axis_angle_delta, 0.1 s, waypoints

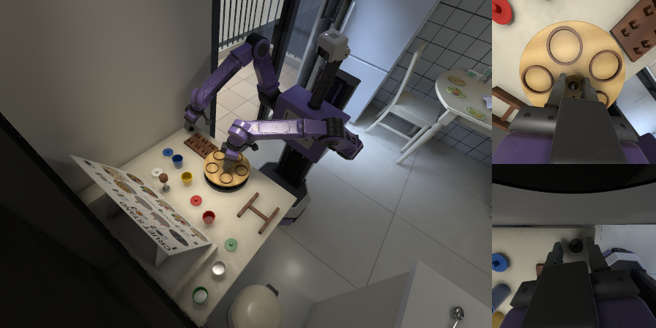R 470 -431 38, 9 -33 -94, -97 -24 0, 48. L 530 -104 78, 12 -13 -98, -79 -61 -1, 33. Base. Camera 1000 298 885, -52 -33 -79, -67 73 14

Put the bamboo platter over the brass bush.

right position: 0.0 0.0 0.1
left position: 0.1 -0.1 -0.5; rotation: -0.20 0.66 0.73 0.6; gripper: 2.3
base: 0.1 0.0 0.0
